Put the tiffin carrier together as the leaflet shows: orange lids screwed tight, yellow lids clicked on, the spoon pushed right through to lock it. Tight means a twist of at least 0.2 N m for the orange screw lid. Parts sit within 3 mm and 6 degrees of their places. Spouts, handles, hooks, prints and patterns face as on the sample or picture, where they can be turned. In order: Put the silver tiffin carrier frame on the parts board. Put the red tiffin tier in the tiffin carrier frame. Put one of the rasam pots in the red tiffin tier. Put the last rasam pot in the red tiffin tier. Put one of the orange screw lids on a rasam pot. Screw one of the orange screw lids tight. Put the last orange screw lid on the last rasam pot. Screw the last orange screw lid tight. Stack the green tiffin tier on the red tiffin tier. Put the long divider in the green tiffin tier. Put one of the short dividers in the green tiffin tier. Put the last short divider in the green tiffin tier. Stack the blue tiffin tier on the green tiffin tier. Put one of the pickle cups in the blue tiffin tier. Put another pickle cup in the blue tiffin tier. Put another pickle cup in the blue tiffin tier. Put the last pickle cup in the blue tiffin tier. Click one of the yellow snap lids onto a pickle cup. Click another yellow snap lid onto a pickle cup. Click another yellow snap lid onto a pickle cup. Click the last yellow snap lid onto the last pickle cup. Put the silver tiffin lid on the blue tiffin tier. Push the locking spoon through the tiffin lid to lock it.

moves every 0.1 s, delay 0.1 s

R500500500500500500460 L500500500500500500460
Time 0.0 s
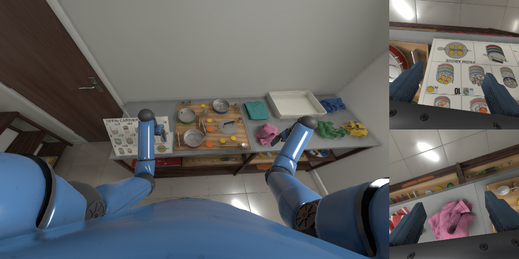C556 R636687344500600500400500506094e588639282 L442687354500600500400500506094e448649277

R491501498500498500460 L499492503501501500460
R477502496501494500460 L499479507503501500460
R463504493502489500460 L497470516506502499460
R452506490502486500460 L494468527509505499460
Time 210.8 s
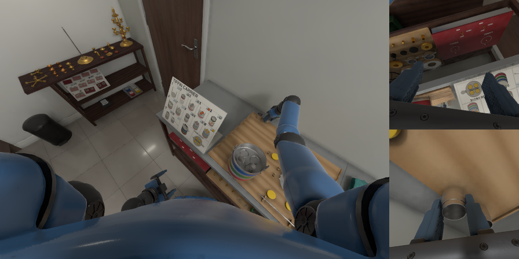C556 R629684392496597524401500484036e593614309 L470677288536574557453462579094e456618177

R500480500e500481501 L500481499e502481500
R499476499e499481500 L500476500e500479500
R499473499e499480499 L499474500e500478500
R500475500e500479500 L500475500e500478500
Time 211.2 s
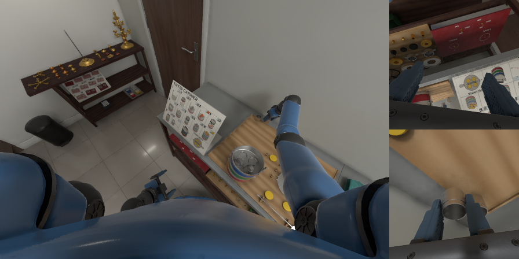C556 R629683392496597523401500484036e593614309 L470676288536574557453462579094e457617177

R500478500e500478501 L500478500e500479500
R500480500e500478501 L500480500e500479500
R500479500e500478501 L500480500e500479500
R500478500e500479500 L500479500e500479500
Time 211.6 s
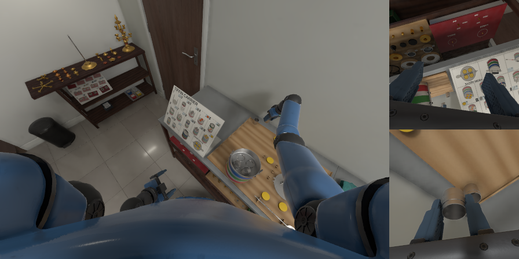C556 R629682392496597523401500484036e593615309 L470676288536574557453462579094e457617176

R500478500e500479500 L500478500e500479500
R500480499e500479501 L500480500e500480500
R500480500e500479501 L500480500e500479500
R500481500e500479501 L500481500e500480500
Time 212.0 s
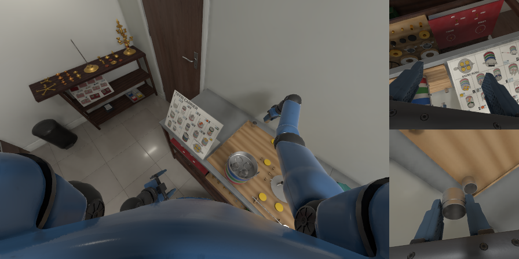C556 R629682392496597523401500484036e593615309 L470676288536574557453462579094e457617177

R500484500e500478501 L500484500e500481500
R500490500e500484501 L500491500e500486501
hold
hold
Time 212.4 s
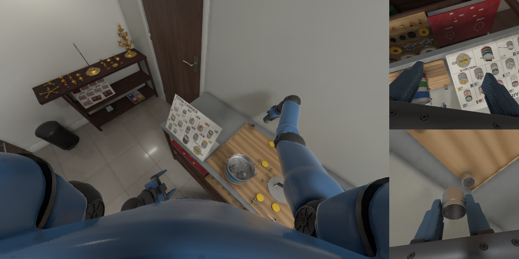C556 R629684392496597524401500484036e593614309 L470678288536574557453462579094e457618177

L500499500
hold
hold
R491496490
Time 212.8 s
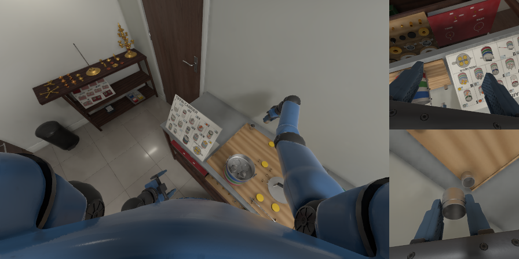C556 R629684392496597524401500484036e593614309 L470678288536574557453462579094e457618177

R483493481
R477492474
R473489468499501500500
R469489463
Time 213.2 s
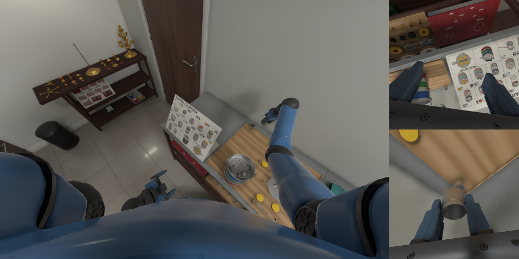C556 R621681383496597524401500484036e587627300 L470678288536574557453462579094e457618177

R466490460500501500500
R465491459
R465491459499501501500
R465492459499501501500
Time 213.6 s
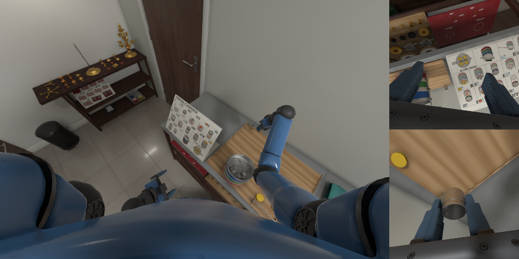C556 R606676366497597524401501486036e577642284 L470678288536574557453462579094e457618177

R464494459
R464496459500502501500
R464498458
R464501458499501500500
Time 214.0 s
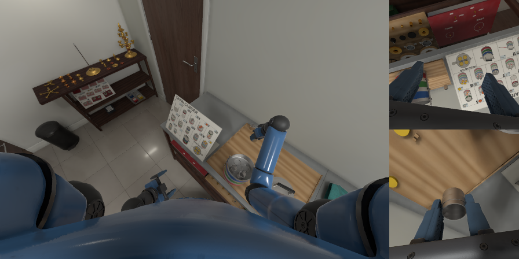C556 R591674347497597524401500488036e567650268 L470678288536574557453462579094e457618177

R464504458499501500500
R465506459
R466508460500501501500
R469511464
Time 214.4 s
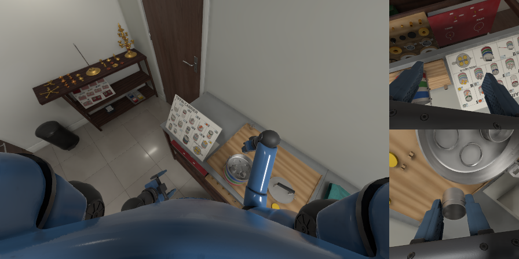C556 R575676329498597524401500489036e559654248 L470678288536574557453462579094e457618177

R479515475
R489516487
R496510496
R499502500500501500500
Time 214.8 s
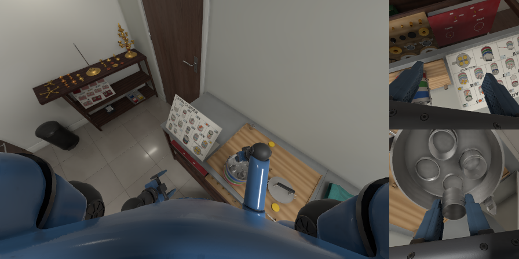C556 R567682319497597524401500490036e555653233 L470678288536574557453462579094e457618177

hold
hold
R500506500
R500512500
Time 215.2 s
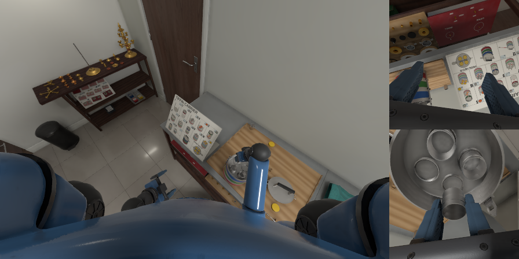C556 R567682319498597524400500491036e555653232 L470678288536574557453462579094e457618177

R500514500
R500514500
R500512500
R500509500
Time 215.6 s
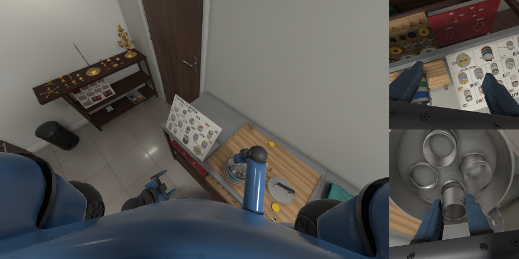C556 R567688319498597524400500491036e555653230 L470678288536574557453462579094e457618177

R500508500
R500507500
R500504500
hold
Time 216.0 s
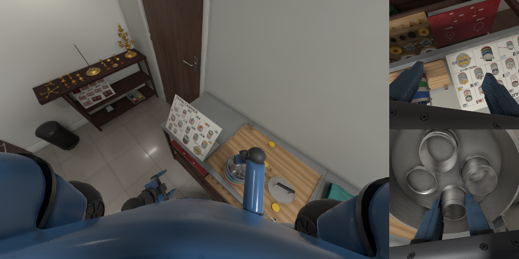C556 R567692319498597524400500491036e555653229 L470678288536574557453462579094e457618177

hold
R500500500500500500510
R500500500500500500508
hold
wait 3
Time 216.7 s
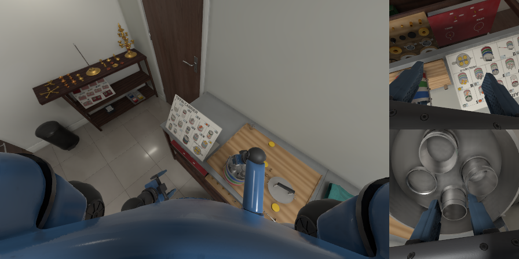C556 R567692319498597524400500491046e555653229 L470678288536574557453462579094e457618177

hold
hold
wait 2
R500488501
R503476504500501500507
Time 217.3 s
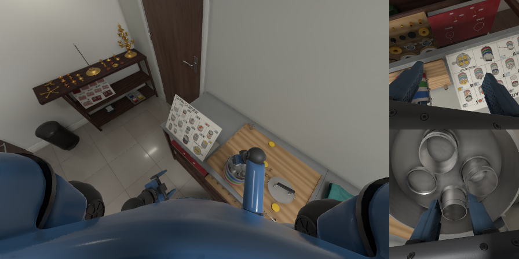C556 R567692319498597524400500491044e555653229 L470678288536574557453462579094e457618177

R513475516500505500500
R524480530500509500500
R529485538499511500500
R531488541499511500500
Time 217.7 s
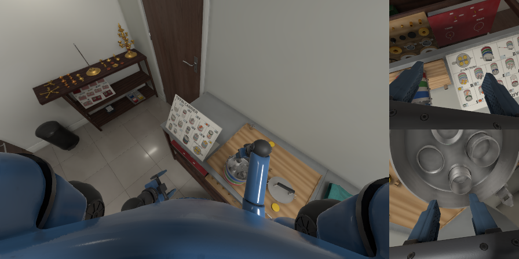C556 R573682327499597524400500498051e557654240 L470678288536574557453462579094e457618177

R530490542500510500500
R528490542500510499500
R527490542500509499500
R526491543501508500500
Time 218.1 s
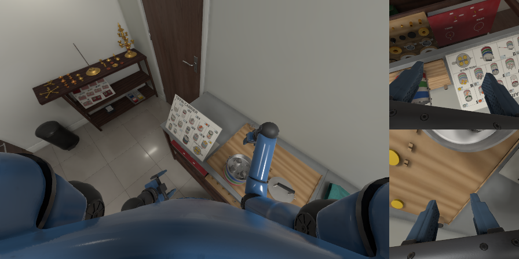C556 R586678345503597523401500514051e563652261 L470678288536574557453462579094e457618177

R526492544501508500500
R526492544500507500500
R526492544500507499500
R525492544501507499500
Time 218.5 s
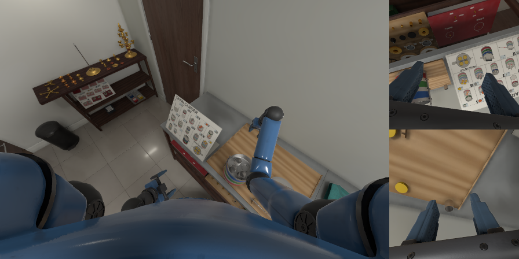C556 R598674365506597522403500526051e570644281 L470678288536574557453462579094e457618177

R524492544501507500500
R524493544501507500500
R524493544501507499500
R523493542500506499500
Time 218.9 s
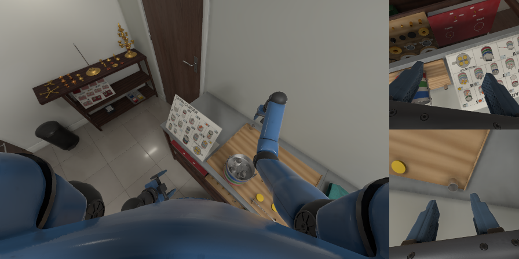C556 R609671385508597522407500537051e578631299 L470678288536574557453462579094e457618177

R519495535500505500500
R513496525501504500500
R506498513
hold
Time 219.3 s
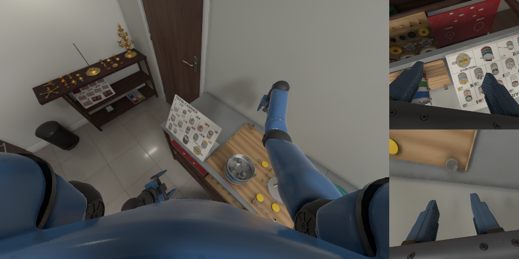C556 R617669399510597520410500544051e583614313 L470678288536574557453462579094e457618177

hold
hold
hold
R500504500e500503500 L500503500e500503500
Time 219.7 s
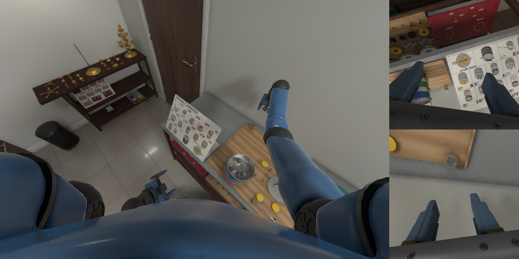C556 R618668402511597521410500545051e584613314 L470678288536574557453462579094e457618177

R500509500e500509500 L500509500e500509500
R500515500e500515500 L500515500e500516500
R500520500e500519500 L500520500e500520500
R500524500e500520500 L500524500e500521501
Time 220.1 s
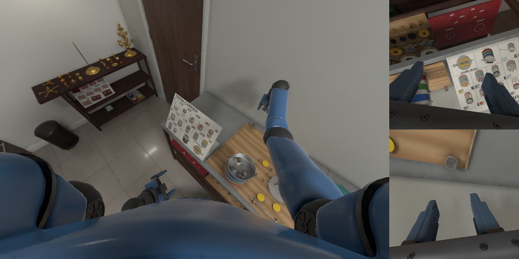C556 R618669401511597521410500544051e584614314 L470678288536574557453462579094e457619177

R500524500e500519500 L500523500e500520501
R500519500e500518500 L500519500e500519500
R500517500e500519500 L500518500e500519500
R500518500e500519500 L500519500e500519500
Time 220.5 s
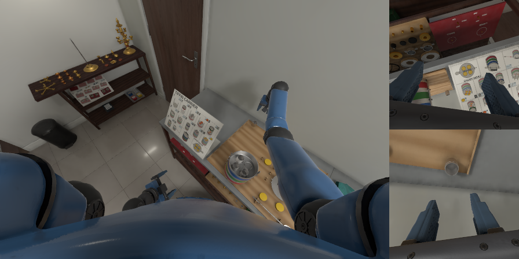C556 R618670401510597521410500544051e584613314 L470679288536574557453462579094e457618177

R500518500e500519500 L500518500e500519500
R500518500e500519500 L500518500e500519499
R500519500e500519500 L500519499e500519499
R500519500e500519500 L500519500e500519500
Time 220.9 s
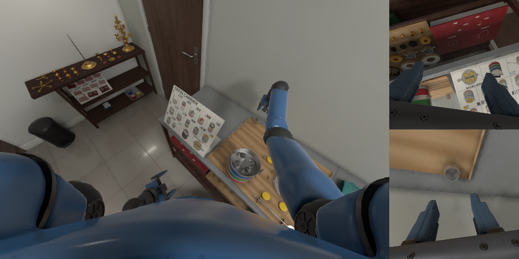C556 R618670402511597521410500544051e584614314 L470679288536574557453462579094e457619177

R500518500e500519500 L500518500e500519500
R500518500e500519500 L500518500e500519500
R500519499e500519500 L500519500e500519500
R500518499e500519500 L500518500e500519500
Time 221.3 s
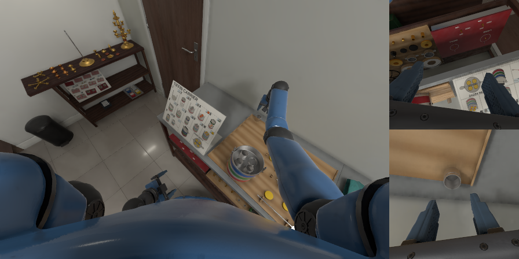C556 R618670402511597521410500544051e584614314 L470679288536574557453462579094e457619177

R500516500e500519500 L500516500e501518499
R500513500e500519501 L500512500e501518499
R500507500e500512501 L500507500e501512499
hold
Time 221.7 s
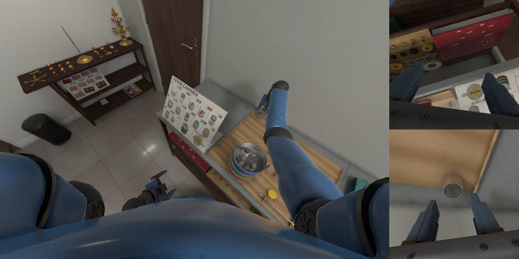C556 R618669401511597521410500544051e584613314 L470678288536574557453462579094e457618177

hold
hold
hold
R500509500
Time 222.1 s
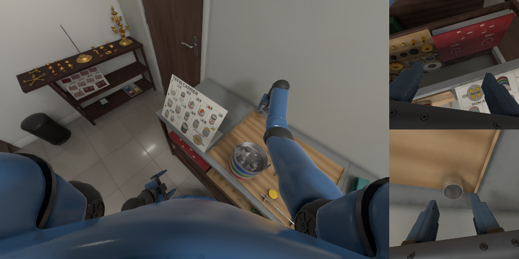C556 R618668402511597521410500544051e584613314 L470677288536574557453462579094e457618177

R500517500
R500520500
R500519500
R500516500
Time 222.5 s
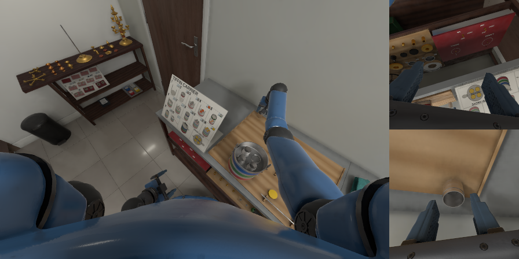C556 R618675401510597521410500544051e584613314 L470677288536574557453462579094e456618177

R500511500
R500506500
hold
hold
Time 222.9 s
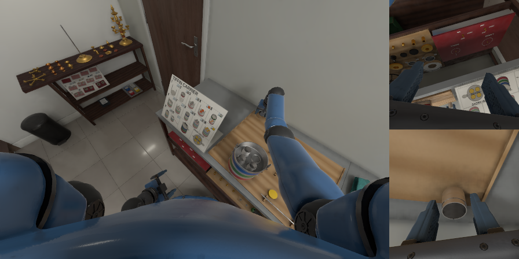C556 R618680401510597521410500544051e584612315 L470678288536574557453462579094e456618177

R500499499500500500460
R500500499500500500460
R500500500500500500460
R500500500500500500460
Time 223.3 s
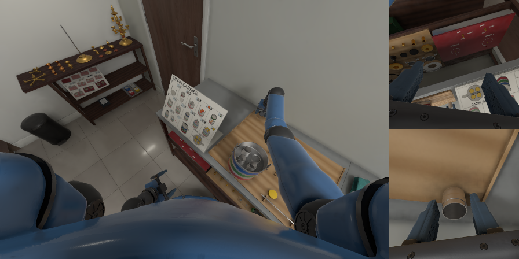C556 R618680401511597521410500544043e584612315 L470678288536574557453462579094e456618177

R500499500500500500490
R500499500500500500490
R500500500500500500490
hold
hold
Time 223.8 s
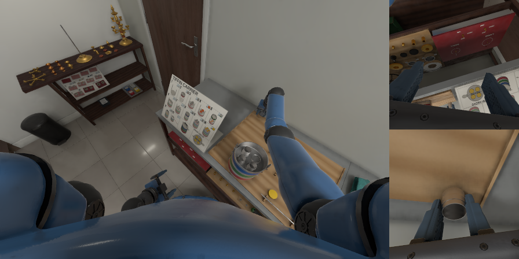C556 R618680401511597521410500544037e584612315 L470678288536574557453462579094e456618177

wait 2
R500498500 L500498499
R500494500e500495500 L500494499e504495500
R500489500e500488500 L500489500e504489501
R500483500e500482500 L500484500e501484501
R499479499e500481500 L500480500e500480500
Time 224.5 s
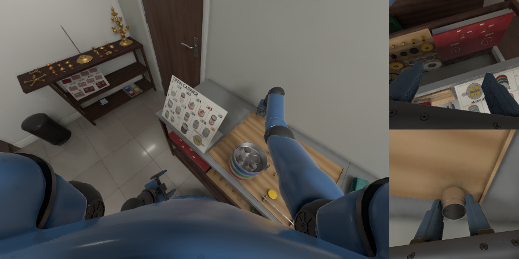C556 R618680401511597521410500544037e584612315 L470677288536574557453462579094e457617177

R499475499e500480499 L500476500e500478499
R500473500e500479500 L500473500e500478499
R500476500e500479500 L500476500e500479499
R500479500e500479500 L500479500e500479500
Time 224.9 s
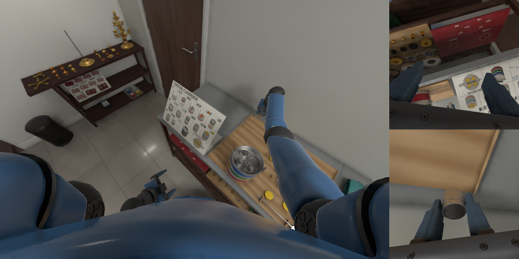C556 R618678402511597521410500544037e584612315 L470676288536574557453462579094e457617177

R500480500e500479500 L500480500e500479500
R500479500e500479500 L500480500e500479500
R500479500e500479500 L500480500e500479500
R500479499e500479500 L500479500e500479500
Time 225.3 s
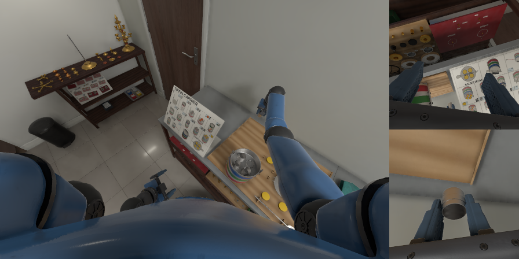C556 R618678401511597521410500544037e584612314 L470676288536574557453462579094e457617176

R500479499e500479500 L500479500e500479500
R500478500e500479500 L500478500e500479500
R500479500e500479501 L500479500e500479500
R500479500e500479500 L500479499e500479500
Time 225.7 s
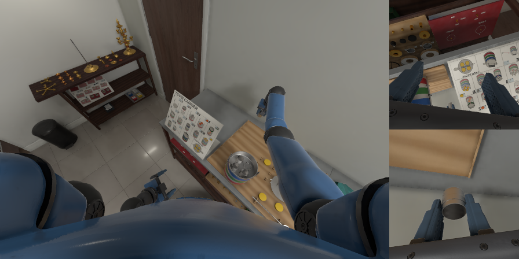C556 R618678401511597521410500544037e584612315 L470676288536574557453462579094e457617177

R500480500e500479500 L500480499e500479500
R500479500e500479500 L500480500e500480500
R500480500e500480500 L500480500e500480500
R500481500e500480500 L500481500e500481500
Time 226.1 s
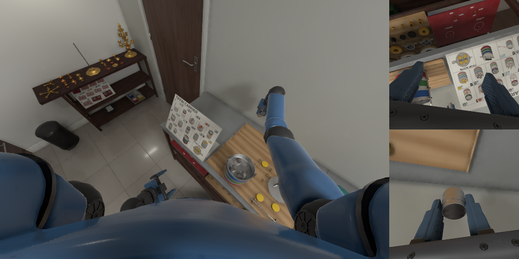C556 R618678401511597521410500544037e584612315 L470676288536574557453462579094e457617176

R500485500e500480501 L500485500e500481501
R500490500e500483501 L500490500e500486501
R500495500e500492500
L500499500
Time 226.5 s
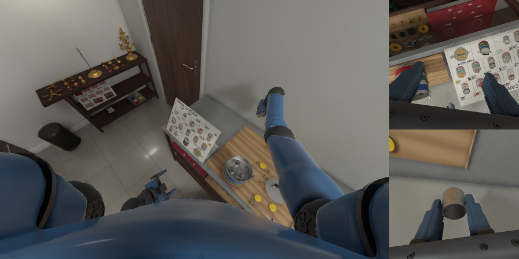C556 R618680402511597521410500544037e584612315 L470677288536574557453462579094e457618177

hold
hold
hold
R494500487500504500500
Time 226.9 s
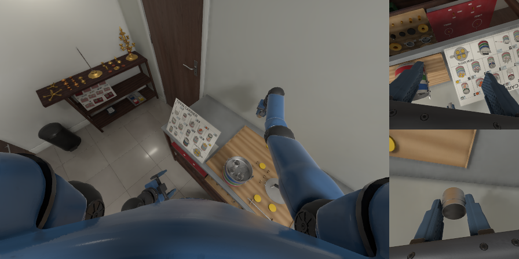C556 R618680401511597521410500544037e584612315 L470678288536574557453462579094e457618177

R488501474500508500500
R483502463500512500500
R481501456500514500500
R479502452500515500500
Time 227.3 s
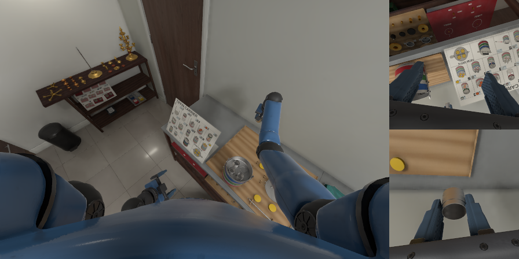C556 R612681389513597520418500557037e579626304 L470678288536574557453462579094e457618177

R478502451499516500500
R479502451499516500500
R479502451499516500500
R479503451499516500500
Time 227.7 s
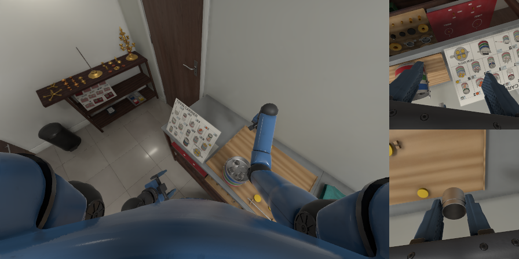C556 R603681368518597516433500574037e571642286 L470678288536574557453462579094e457618177

R478503451500515500500
R478502451500515500500
R478502451499516500500
R479502451499516500500
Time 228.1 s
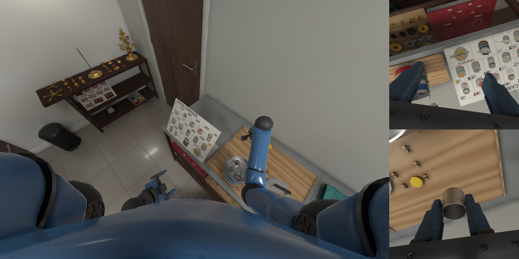C556 R594682346521597512453500588036e564650268 L470678288536574557453462579094e457618177

R479503451500516501500
R478503451500516501500
R478504452499516500500
R480512456499514500500
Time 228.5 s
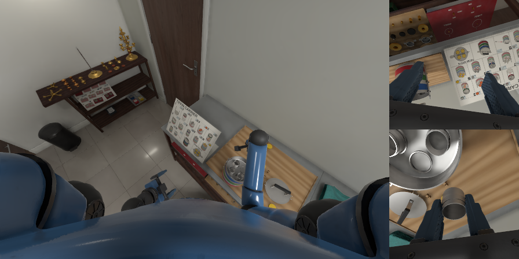C556 R584683324523597506475499597036e558654249 L470678288536574557453462579094e457618177

R484522463500512500500
R490526476500508500500
R495524490
R499515498
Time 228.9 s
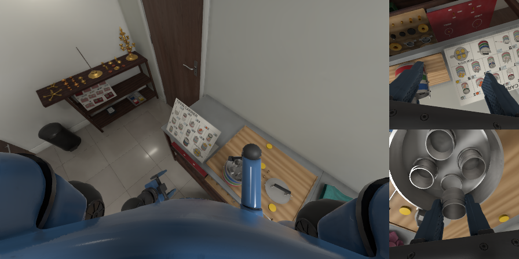C556 R579693311524597502490500600036e556653233 L470678288536574557453462579094e457618177

R500505500
hold
hold
hold
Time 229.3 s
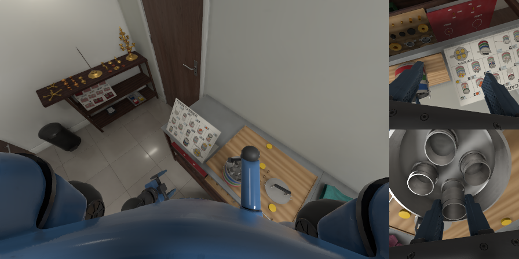C556 R578695310523597502490500600036e556653231 L470678288536574557453462579094e457618177

hold
hold
R501499500
hold
R500499500
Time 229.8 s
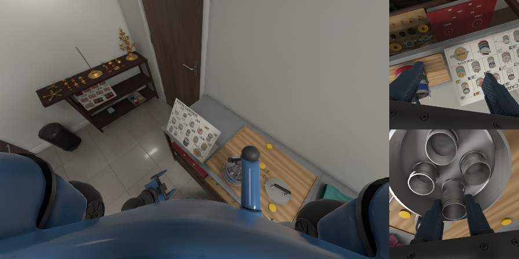C556 R578695310523597502490500600036e556653231 L470678288536574557453462579094e457618177

hold
hold
R500505500
R500510501
R500511500
